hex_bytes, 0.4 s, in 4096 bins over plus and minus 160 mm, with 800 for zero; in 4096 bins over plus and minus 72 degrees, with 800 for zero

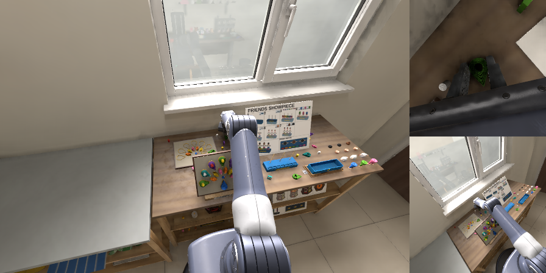R 152 765 779, 10 94 33, 96 0 -28, 30. Base. Camera 785, 0 71 71, 100 0 0

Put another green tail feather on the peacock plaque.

82675866380C7FC7D6C85800800800
